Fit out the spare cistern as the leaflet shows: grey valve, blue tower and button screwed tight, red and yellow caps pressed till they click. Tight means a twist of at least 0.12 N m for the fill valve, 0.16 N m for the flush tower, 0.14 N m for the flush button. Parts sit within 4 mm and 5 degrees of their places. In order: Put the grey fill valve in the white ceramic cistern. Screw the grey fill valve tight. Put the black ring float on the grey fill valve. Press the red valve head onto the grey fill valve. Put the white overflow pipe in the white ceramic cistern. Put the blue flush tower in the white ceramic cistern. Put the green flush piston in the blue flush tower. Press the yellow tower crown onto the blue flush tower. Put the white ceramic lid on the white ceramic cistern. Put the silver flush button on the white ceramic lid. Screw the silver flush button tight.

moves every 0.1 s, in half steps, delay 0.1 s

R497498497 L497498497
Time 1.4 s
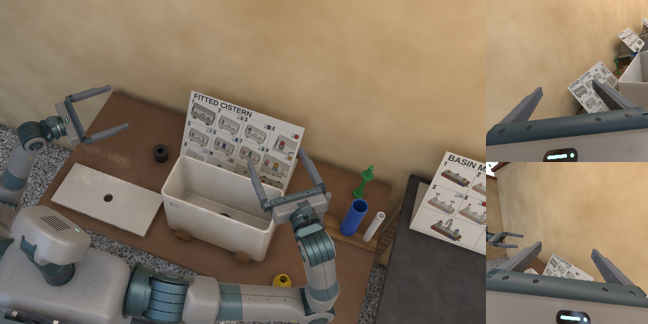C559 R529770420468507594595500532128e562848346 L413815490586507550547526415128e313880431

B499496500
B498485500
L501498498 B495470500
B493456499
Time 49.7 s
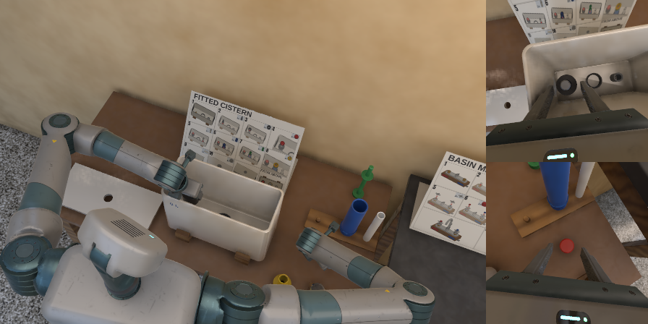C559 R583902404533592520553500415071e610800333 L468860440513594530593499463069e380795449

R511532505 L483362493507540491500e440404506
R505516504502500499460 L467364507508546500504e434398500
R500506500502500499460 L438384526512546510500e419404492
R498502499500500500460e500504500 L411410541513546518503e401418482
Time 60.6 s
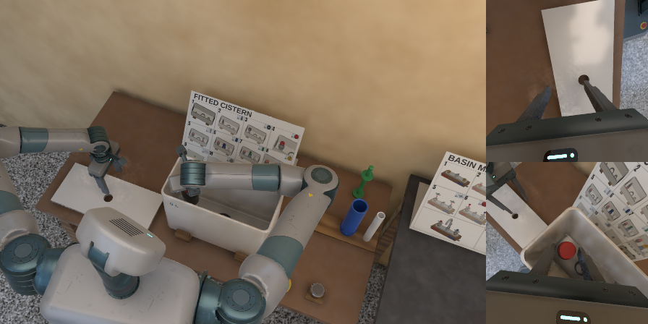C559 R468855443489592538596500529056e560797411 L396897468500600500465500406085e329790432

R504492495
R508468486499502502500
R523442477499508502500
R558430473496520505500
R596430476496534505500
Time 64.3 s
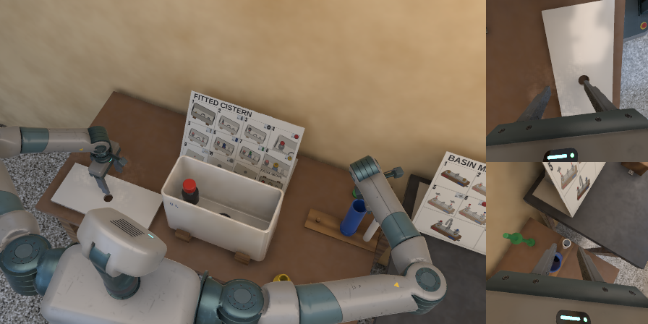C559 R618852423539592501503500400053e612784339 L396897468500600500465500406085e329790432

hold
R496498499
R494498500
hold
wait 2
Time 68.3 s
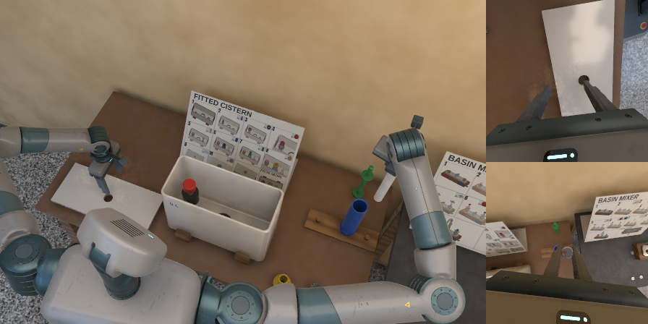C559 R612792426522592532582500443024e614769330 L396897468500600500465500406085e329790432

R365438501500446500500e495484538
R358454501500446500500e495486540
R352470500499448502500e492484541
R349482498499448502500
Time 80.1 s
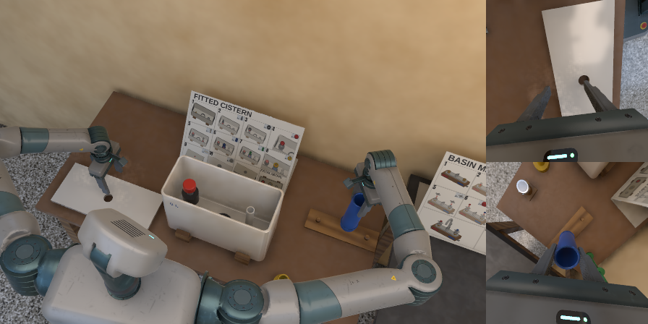C559 R604856429500600500476500597053e611784344 L396897468500600500465500406085e329791432

R441360458500464500500e506452485
R439360460500464500500e502454492
R436362461500464500500
R427364465498464501500
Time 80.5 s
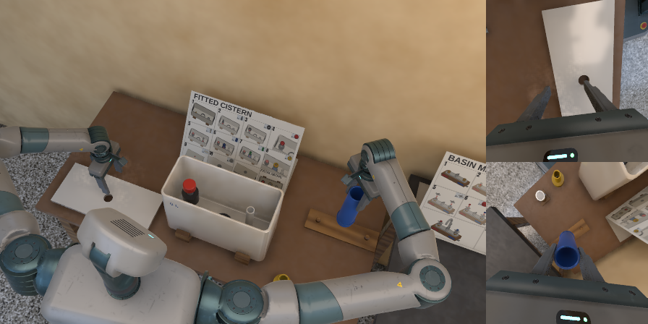C559 R595835424501600501458500591053e613777340 L396897468500600500465500406085e329791432

R418368468498464501500
R405376475498464501500
R395386481500464500500e487456552
R380398489500464500500e482438562
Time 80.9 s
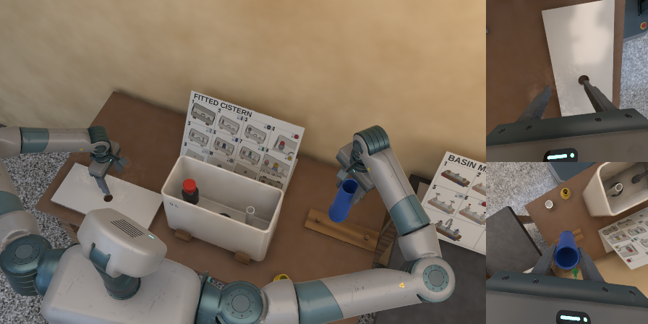C559 R583815419500600501442500581053e612772342 L396897468500600500465500406085e329791432

R371412494500464500500e479430567
R362426504498464501500e469418581
R356440511498464501500e462424591
R351456520498464501500e454420595
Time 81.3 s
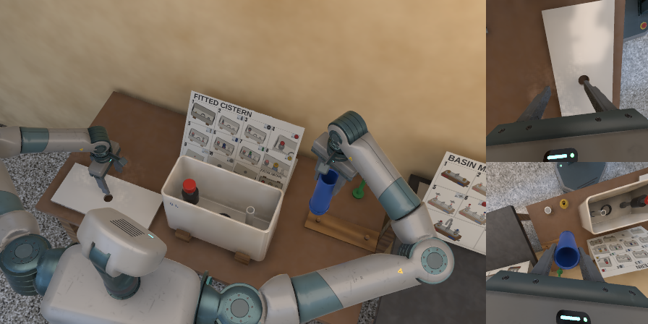C559 R565800417501600501427500569053e610762351 L396897468500600500465500406085e329790432

R348470523499464502500e446432603
R347484527500464500500e440442608
R348494529500464500500
R348508531499464502500
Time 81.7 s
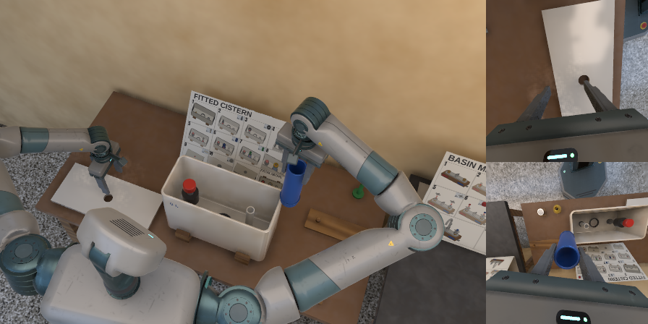C559 R542795421501600500415500553053e602751366 L396897468500600500465500406085e329790432

R351522534501464502500
R355542534501466502500e420502614
R365560530501466502500e420512606
R378582526499464502500
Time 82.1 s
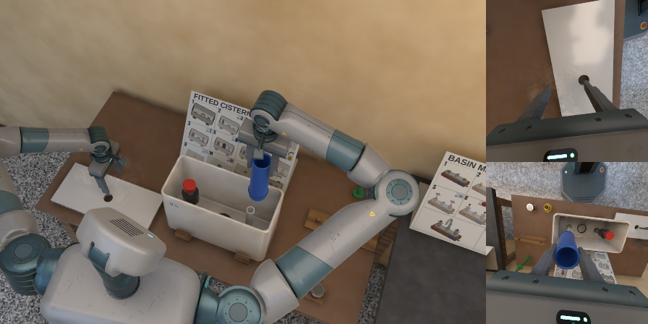C559 R519797426501600500407500536053e590748384 L396897468500600500465500406085e329790432

R394600522499464502500
R416620518499464502500
R436634513502464501500
R456644508502464501500e474588540
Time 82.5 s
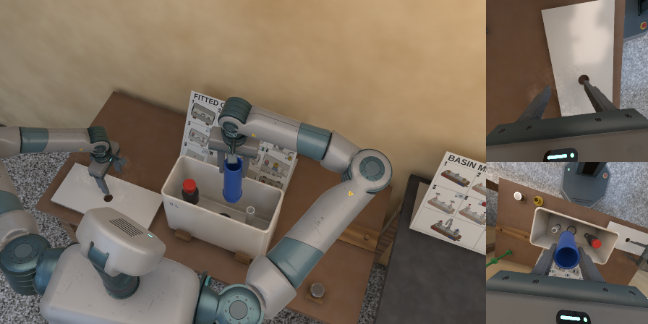C559 R501812430500600500402500518053e579753398 L396897468500600500465500406085e329790432

R472648502502464501500e482592528
R485650500501466502500e494606515
R495644496499466502500e498612506
R499624498501472502500e500596500
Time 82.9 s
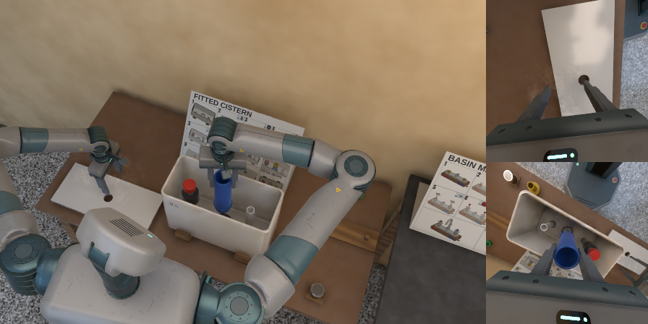C559 R495834432501600500400501499053e575767404 L396897468500600500465500406085e329791432

R501596496500478500500
R501558496502486501500
R501528496
hold
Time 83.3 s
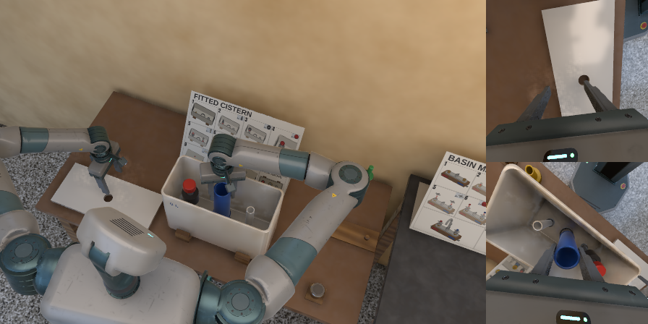C559 R495851432500600500401500485053e575780404 L396897468500600500465500406085e329790432

hold
hold
R501498498
hold
R501498498
R502500499
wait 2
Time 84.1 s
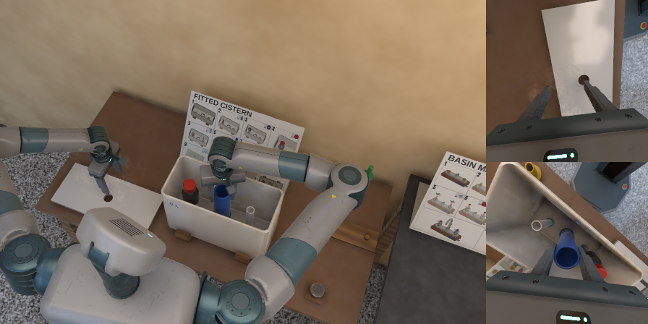C559 R495853432500600500401500484053e576781404 L396897468500600500465500406085e329790432

hold
hold
R501520496
R503540497
R503556497501500498500
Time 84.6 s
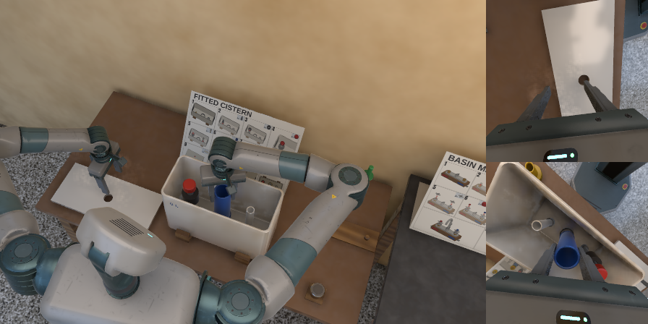C559 R495854432500600500401500484053e576781403 L396897468500600500465500406085e329790432

R503556497
R502548499
R501540498
R501534498
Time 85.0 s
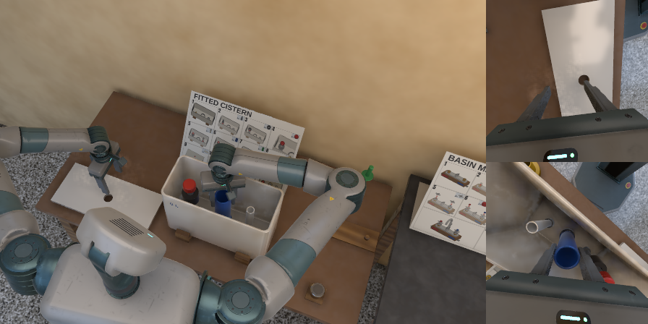C559 R496862432501600500401501484053e575786403 L396897468500600500465500406085e329790432

R501532498
hold
R501512496
hold
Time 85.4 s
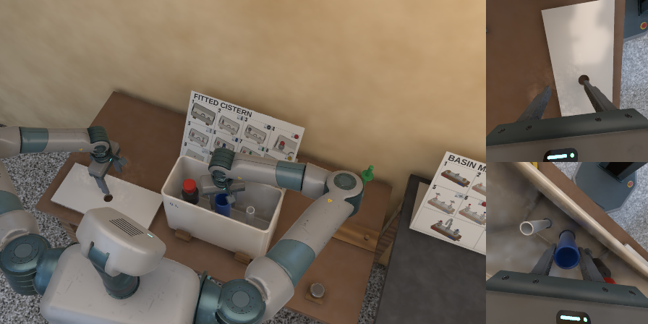C559 R495868432500600500401500484053e575790403 L396897468500600500465500406085e329790432

hold
R501504496500544500500
R501504496500588500500
R501504496500626500500
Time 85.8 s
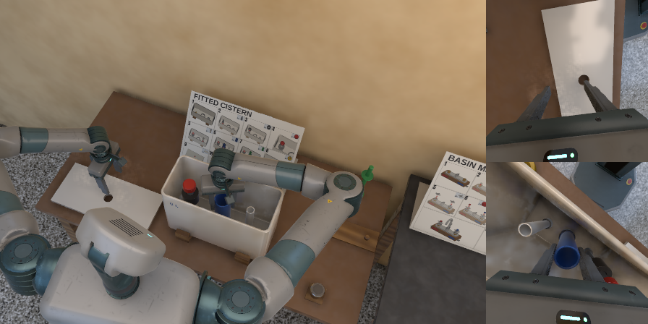C559 R495868432500600501400500493053e575790403 L396897468500600500465500406085e329790432

R501504496500640500500e499524496
R501504496500646500500
R501504496500648500500
R501504496500648500500
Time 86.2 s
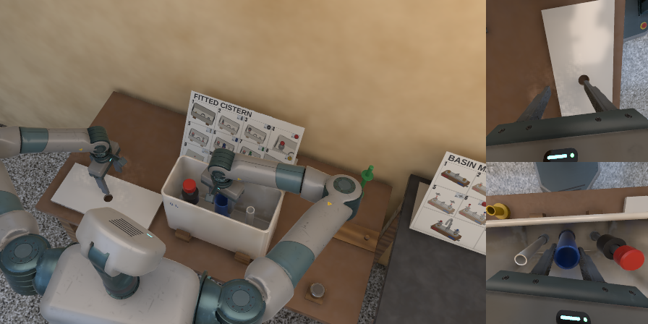C559 R495868432501600500421500561053e575793402 L396897468500600500465500406085e329790432

R501504496500648500500
R501504496500648500500
R502504494499648502500
R502504494501648502500
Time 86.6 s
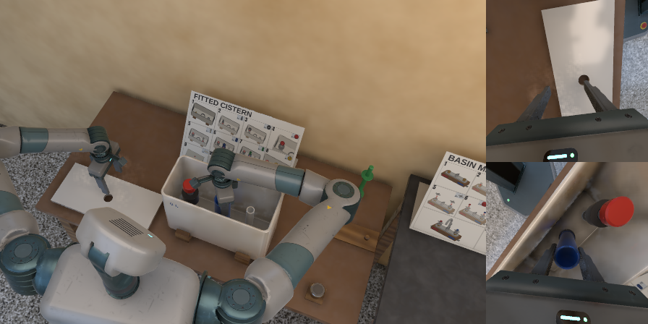C559 R495868432501600500487500599053e574798401 L396897468500600500465500406085e329790432

R502504494502648501500e499532489
R502504494500648500500
R502504494500648500500
R502504494500648500500
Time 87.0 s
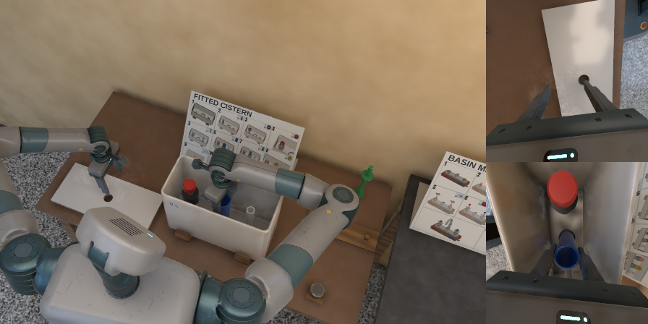C559 R495868432500600500561500579053e574803400 L396897468500600500465500406085e329790432

R502504494500648500500
R500504494500648500500
R499504496500642500500
R499504496500606500500
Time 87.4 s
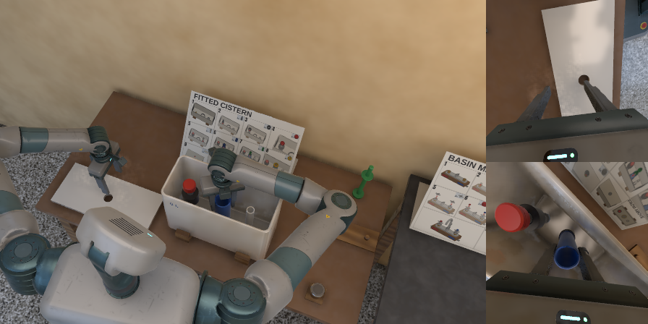C559 R495868432500600500599500513053e573808398 L396897468500600500465500406085e329790432

hold
R501502498
Re502498501
R501500498502506501500
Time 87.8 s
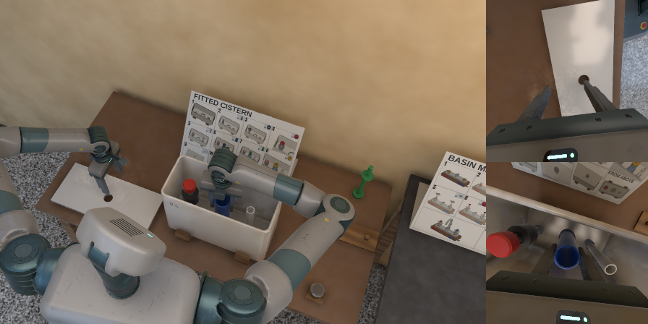C559 R495869432500600500598500478053e572812397 L396897468500600500465500406085e329790432

hold
hold
hold
R501498498500500500500
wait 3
R501498498500500500513
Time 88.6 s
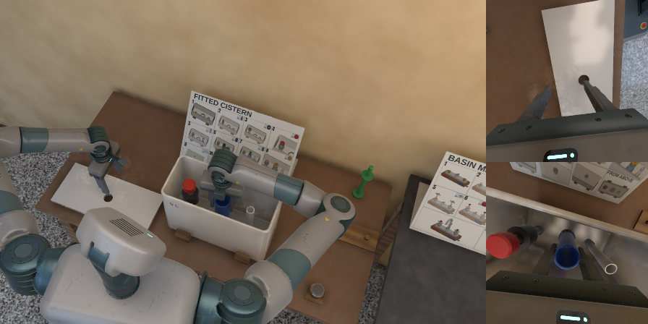C559 R495869432500600500597500477053e572811397 L396897468500600500465500406085e329790432

hold
hold
hold
hold
R501478498500502500500
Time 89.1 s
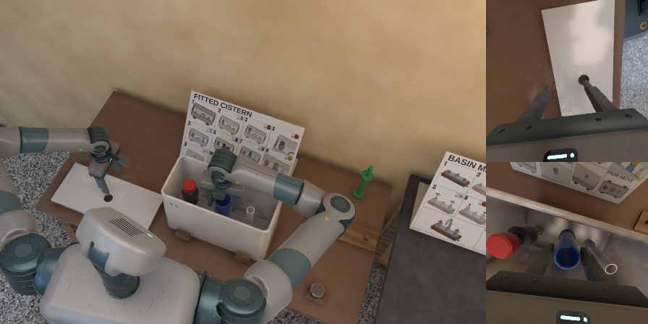C559 R495869432500600500597500477066e572811397 L396897468500600500465500406085e329790432

R501454498
R502424499504510501500e510446515
R506408502510518503497e519426514
R515404506518528503500e528426504
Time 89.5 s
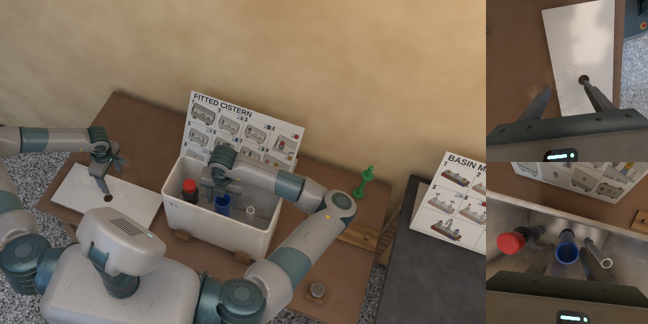C559 R495862432500600501597500475065e573808399 L396897468500600500465500406085e329790432

R521410508522536504500e531440494
R530416513526542505500
R535422514525544507500
R541426518527544508500
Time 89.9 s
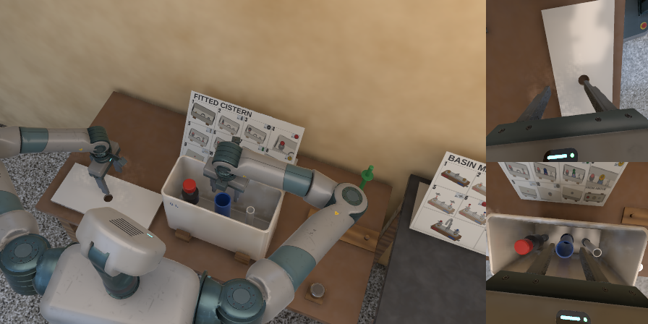C559 R499848434499599513590506457063e577798398 L396897468500600500465500406085e329790432

R546428519527544508497
R550432521529544508500
R556434522529544508500
R562440522524546509500
